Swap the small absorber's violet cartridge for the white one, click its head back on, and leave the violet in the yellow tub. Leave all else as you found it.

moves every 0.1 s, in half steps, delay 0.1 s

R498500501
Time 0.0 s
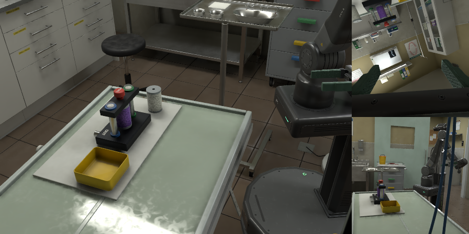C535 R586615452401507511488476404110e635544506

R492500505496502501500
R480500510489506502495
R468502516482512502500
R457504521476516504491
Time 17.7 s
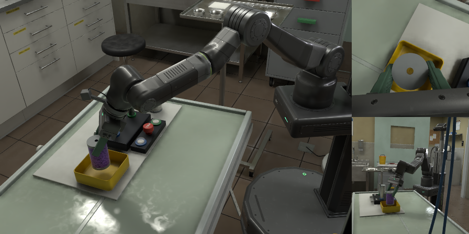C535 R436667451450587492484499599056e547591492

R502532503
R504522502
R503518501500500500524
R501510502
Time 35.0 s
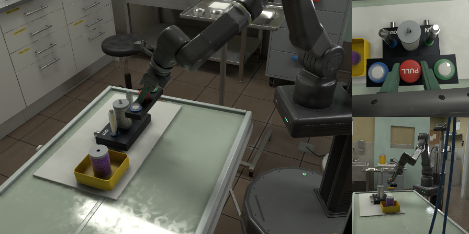C535 R467650497454587517534500594035e571556514

R415482534
R421494532
R446510523
R473520513
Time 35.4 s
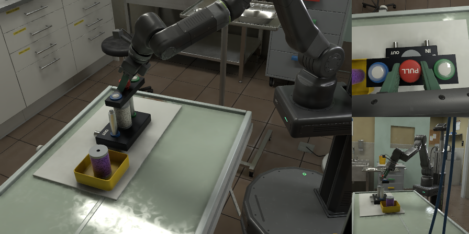C535 R451645503454587517534500594035e561562516

R493514504
hold
hold
hold
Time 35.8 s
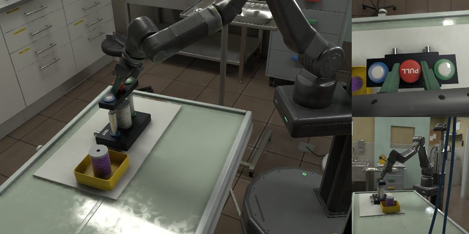C535 R447648505453587517534500594035e558565516

R503506501
R503514501
R503518501
R504516502
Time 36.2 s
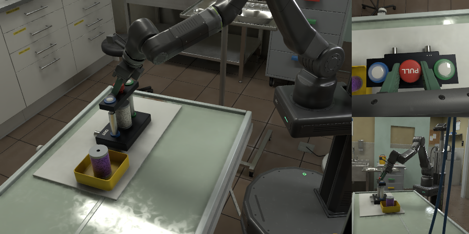C535 R447650505454587517534500594035e557565516

R502514503
R501516502
R504522502
R504528502
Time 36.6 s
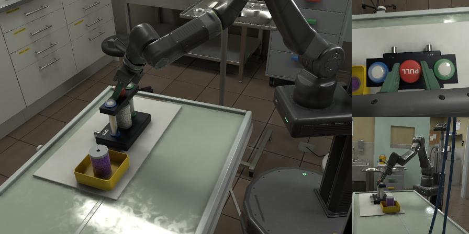C535 R447653505453587517534500594035e556566515

R504534502
R502540503501500497500
R504536502
R504532502
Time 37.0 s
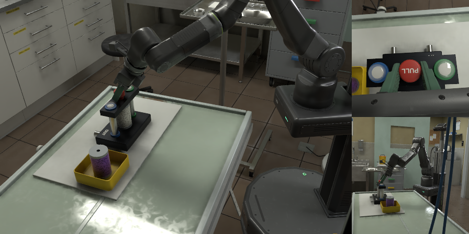C535 R447655505451586517534501594035e556567515

R504524502
R504514502
R504504502
R504496502
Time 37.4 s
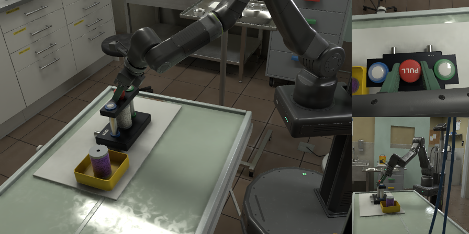C535 R447655505451586517534501594035e556567515

hold
hold
R504498502
R504502502502500499516
hold
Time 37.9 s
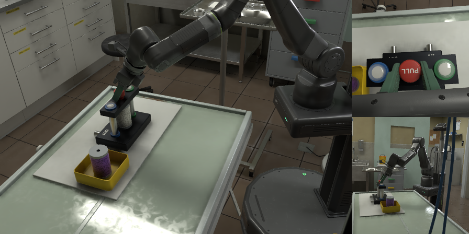C535 R447655505453587517534501594035e556567515

hold
hold
R504498502
R512484500
R520466494
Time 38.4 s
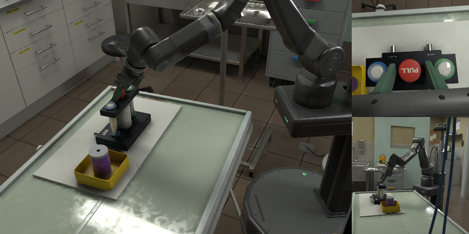C535 R447655505453587517534500594051e556567515

R532446491
R545436488500500500540
R559436481500500500540
R570444476500500500540
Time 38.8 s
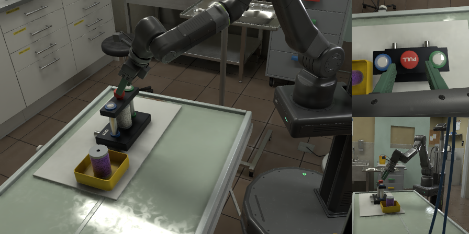C535 R453645503453587517534500594051e563560516

R575456475500502500540
R570464479500502500534
R553474482
R536482489
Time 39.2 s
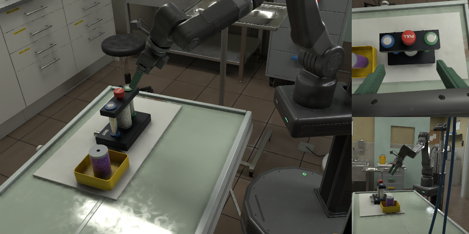C535 R468635497453586518535500594101e576552517

R518490495
hold
hold
hold
